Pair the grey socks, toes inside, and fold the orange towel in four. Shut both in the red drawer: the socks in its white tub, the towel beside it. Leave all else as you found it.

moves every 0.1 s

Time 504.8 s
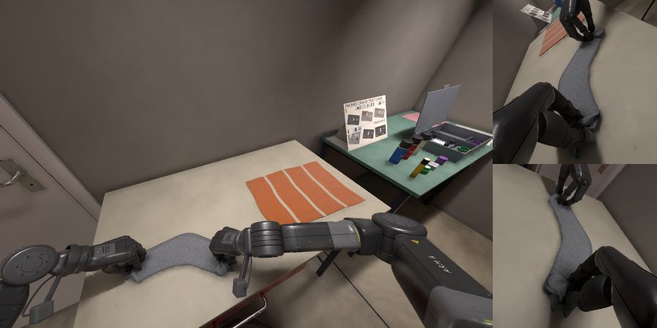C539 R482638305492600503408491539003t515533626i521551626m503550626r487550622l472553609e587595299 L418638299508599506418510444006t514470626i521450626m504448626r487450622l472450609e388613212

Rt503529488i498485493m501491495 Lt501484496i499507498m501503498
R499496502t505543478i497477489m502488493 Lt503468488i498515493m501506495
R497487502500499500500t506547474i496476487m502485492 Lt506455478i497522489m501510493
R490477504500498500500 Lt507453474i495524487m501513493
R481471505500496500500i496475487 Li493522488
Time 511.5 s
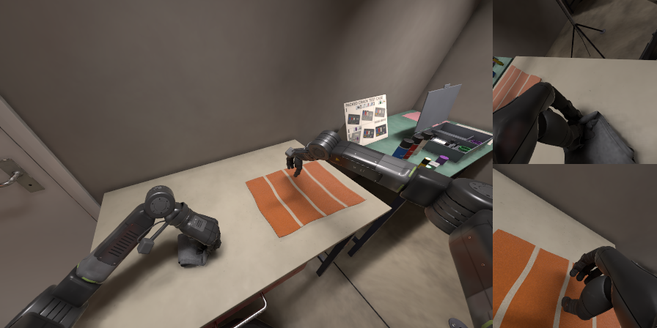C539 R550616382499600502478498598036t515522625i521572625m504572625r487572622l472574609e606566296 L470634310500600500402500518001t515465625i522450626m506448626r487452621l472451609e398615266

hold
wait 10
Lt506456476
L501499499t504462481i497521490m499510494r500498501l500497501
L503499498t501483493i499503497m498498498r499488501l498488501
L505499498t500507499i499485500m498484500r500477502l499480501
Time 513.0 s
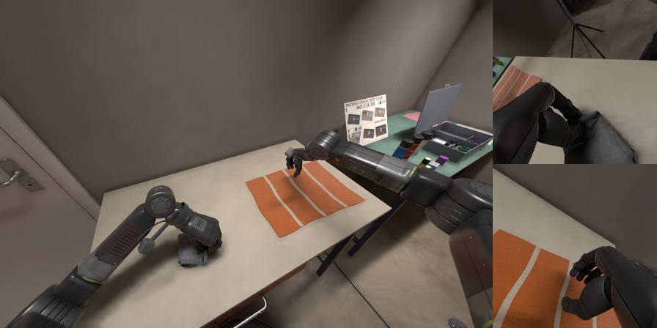C539 R550616382499600502478498598036t515522625i521572625m504572625r487572622l472574609e606566296 L471634309500600500402500518003t515463624i522446626m505444625r487445622l471444610e399615266

L505500498t500515500i499481500m498486499r500484500l500481500
L505499498t500519501i499481499m499484500r501492498
L506498498t500515500i500490499m500492500r501494499l502493499
L513493497t500509499i500497499m500497500
L519486496i500501500r500496500
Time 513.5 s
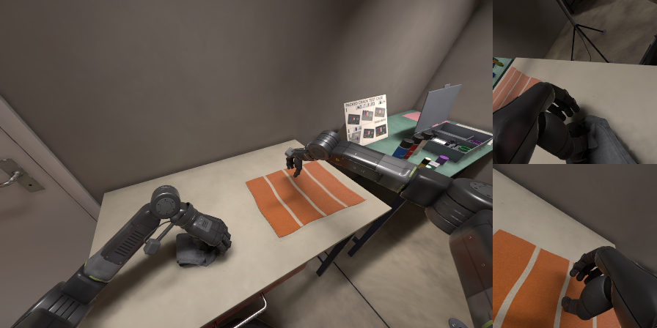C539 R550616382499600502478498598036t515522625i521572625m504572625r487572622l472574609e606566296 L475633309500600500402500518041t515483624i521427625m504428625r488428622l473426610e401616267

L517472497500499500500t500499500m500501500e515499517
L510461500500497500500t500495501
L501465510500491500500
L495477518500486499500
L491490523500482499500
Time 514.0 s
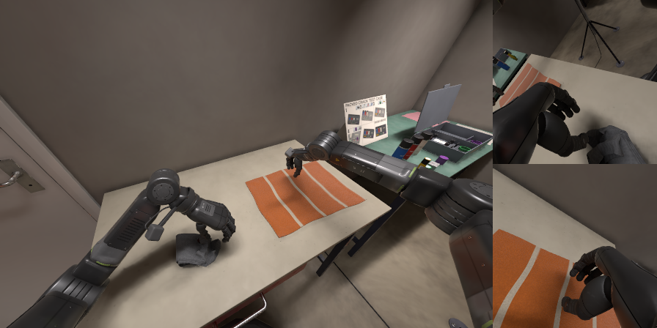C539 R550616382499600502478498598036t515522625i521572625m504572625r487572622l472574609e606566296 L477619313501600500400501505036t515479624i521428625m504428625r487427621l473426609e405613275

L489495524500481499500
L489498524500480500500
L490498524501481500500
L490498524501481500500
L490498524501481500500
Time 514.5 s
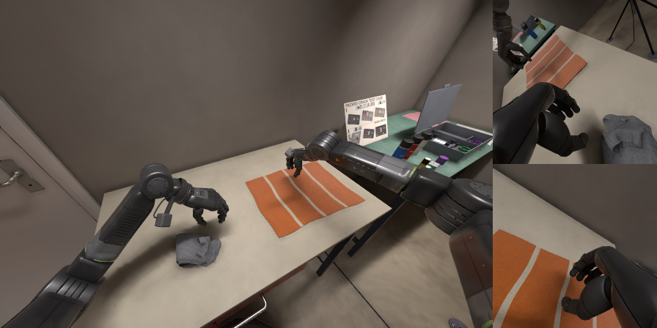C539 R550616382499600502478498598036t515522625i521572625m504572625r487572622l472574609e606566296 L472619326501600500404501471036t515479624i521428625m504428625r487427621l473426609e403612275

L490498524500481500500
L490497524500481499500
L490497524501481499500
L490498524501481500500
L491498524501481500500
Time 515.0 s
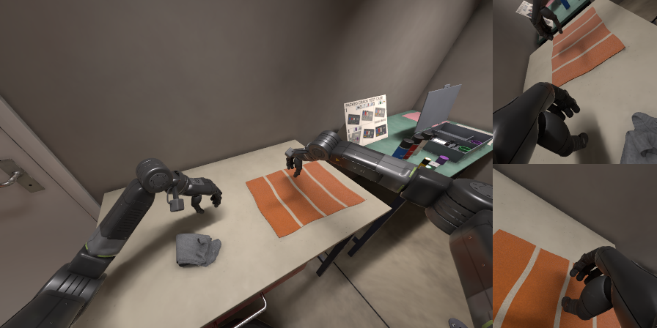C539 R550616382499600502478497598036t515522625i521572625m504572625r487572622l472574609e606566296 L468618339501600501419502441036t515479624i521428625m504428625r487427621l473426609e404612276

L491497524501481500500
L490497524501481500500e508501506
L490497524501481500500
L490498524500481500500
L490498523501481500500
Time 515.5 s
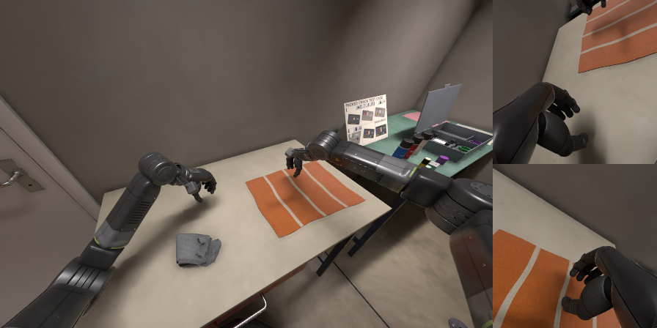C539 R550616382499600502478497598036t515522625i521572625m504572625r487572622l472574609e606566296 L463617351501600501443502418036t515479624i521428625m504428625r487427621l473426609e407611279

L490498523501481500500
L491497522501482500500
L492497519500485500500
L494498514500489500500
L497499507501494500500
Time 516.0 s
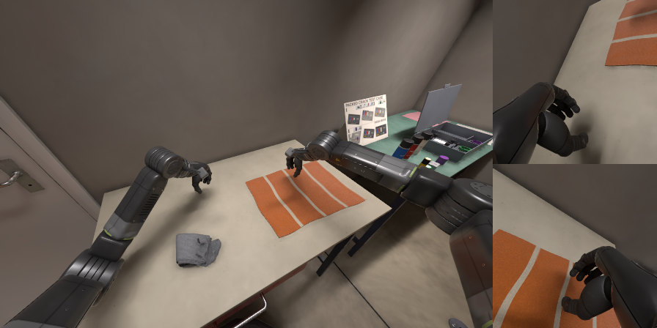C539 R550616382499600502478498598036t515522625i521572625m504572625r487572622l472574609e606566296 L459616361501600502466502406036t515479624i521428625m504428625r487427621l473426609e411610283

L499499502
hold
hold
B500498501
B500491503
B500481506
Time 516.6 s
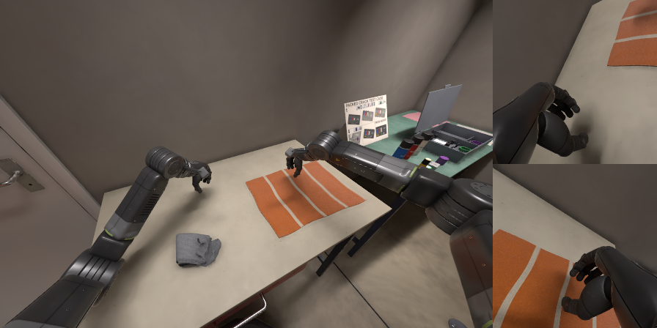C539 R550616382500600502478498598036t515522625i521572625m504572625r487572622l472574609e607566296 L459617362501600503467503406036t515479624i521428625m504428625r487427621l473426609e412610284

B500470509
B500461512
B500453514
B501446516
B501439518
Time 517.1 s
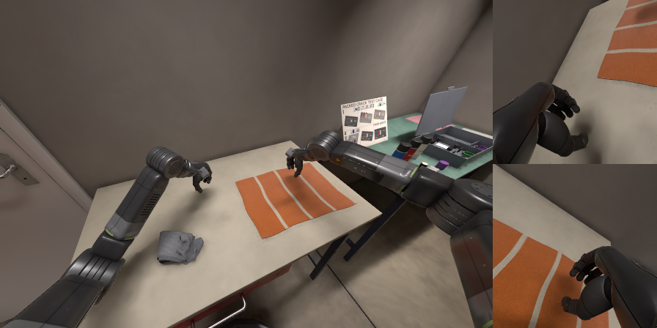C539 R550616382499600502478498598036t515522625i521572625m504572625r487572622l472574609e607566296 L459616362501600503467503406036t515479624i521428625m504428625r487427621l473426609e412610284

L500499499 B501436520
B501434521
B501433521
B501435520
B500437519
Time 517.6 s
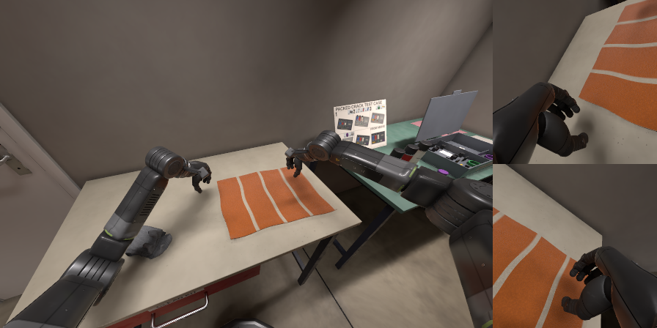C539 R550616382499600502478497598036t515522625i521572625m504572625r487572622l472574609e606566296 L459616361501600503467503406036t515479624i521428625m504428625r487427621l473426609e411610284

B500441518
B500448516
B501455514
B501463511
B500472508
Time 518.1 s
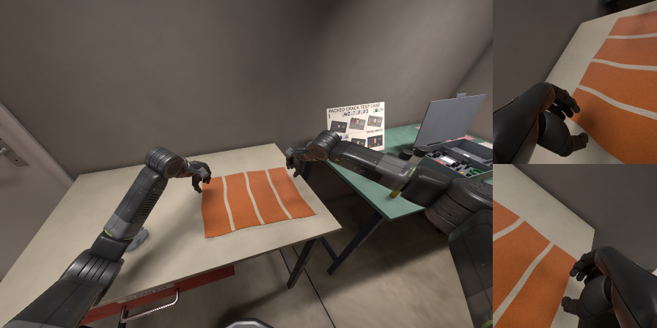C539 R549616382499600502478497598036t515522625i521572625m504572625r487572622l472574609e605566296 L458616362501600503467503406036t515479624i521428625m504428625r487427621l473426609e410610283

B500482506
hold
hold
hold
hold
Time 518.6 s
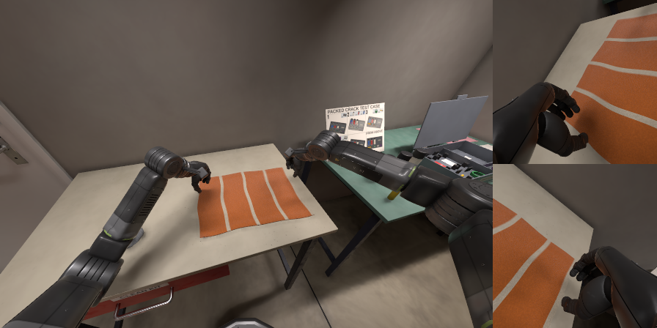C539 R550616382499600502478498597036t515522625i521572625m504572625r487572622l472574609e606566296 L458617361501600503467503406036t515479624i521428625m504428625r487427621l473426609e411610283

hold
hold
hold
hold
hold
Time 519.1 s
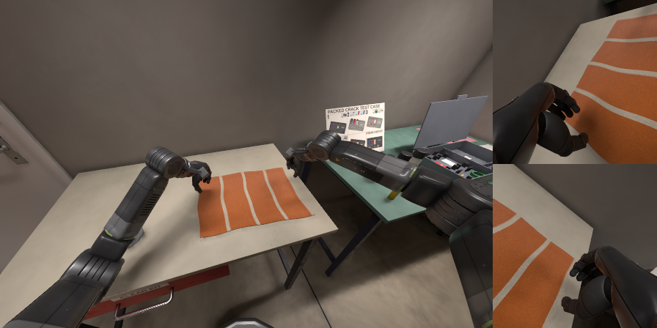C539 R550616382499600502478497598036t515522625i521572625m504572625r487572622l472574609e606566296 L459616361501600503467503406036t515479624i521428625m504428625r487427621l473426609e411610283

R499504498 L499501499500497500500
R498510497500501500500 L499504499500493500500
R498514496 L499507499500488500500
R498515496 L499509500500485500500
R499518496500501500500 L499510500500483500500
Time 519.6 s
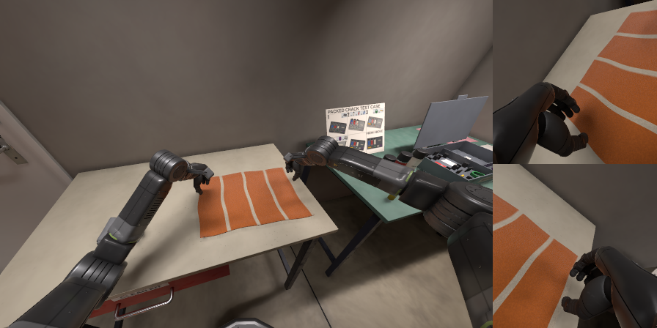C539 R549621381499600502479498598036t515522625i521572625m504572625r487572622l472574609e606568296 L458619362501600503481503402036t515479624i521428625m504428625r487427621l473426609e413612283

R498521496 L499511500500483500500
R498521497 L498510500500483500500
R499520497 L498511500500483500500
R499517498501501500500 L499514499500483500500
R499516498 L499519499500485501500
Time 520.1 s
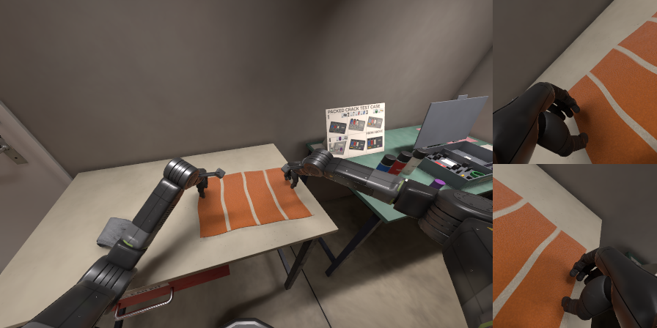C539 R549632380499600502480498598036t515522625i521572625m504572625r487572622l472574609e605573295 L458626362500600503511503401036t515479624i521428625m504428625r487427621l473426609e418616281

R499513499 L499524499500490500500
R500512499 L499529499
R499510499 L499526499
R499508499 L500519499
L500510500
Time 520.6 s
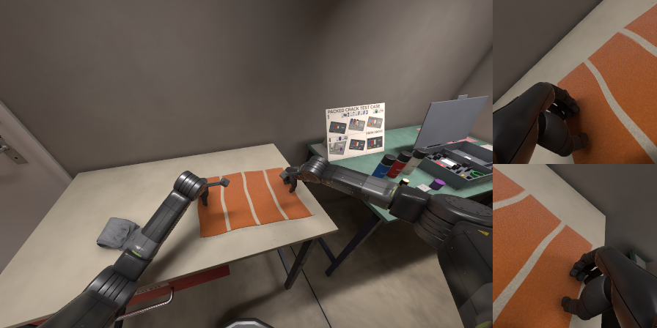C539 R549638380499600503480497598036t515522625i521572625m504572625r487572622l472574609e604576295 L458638362500600503520503402036t515479624i521428625m504428625r487427621l473426609e420620277

R500501499 L500504499
hold
hold
Rt500503500i500498500m500497500r500497500l500497500 Lt500498500i500502500m500502500r500503500l500502500
Rt500505500i500495500m500495500r500495500l500495500 Lt500495500i500504500m500505500r500505500l500504500
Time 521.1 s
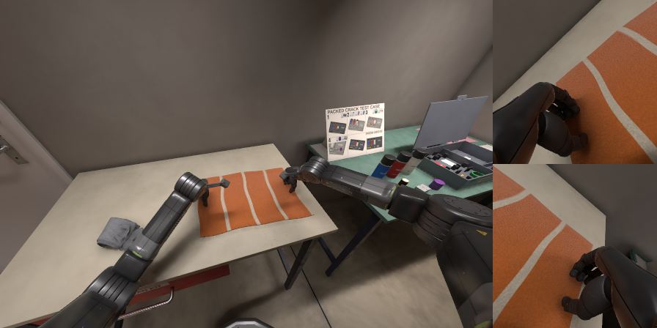C539 R549639380499600503481497598033t515523625i521571625m504571625r487570622l472572609e604576296 L458638363500600503520503402034t515478624i521429625m504429625r487429621l473427609e420620277

Rm500495500r500495500
Rt500505500i500495500m500495500r500495500l500495500 Li500504500m500505500r500505500l500504500
Rt500505500i500495500m500495500r500495500l501494500 Lt500495500i500504500m500505500r500505500l500504500
Rt500505500i500495500m500495500r500495500l501494500 Li500504500m500505500r500505500l500505500
Rt500505500i500495500m500495500r500495500l500494500 Lt501495500i500504500m500505500r500505500l500505500
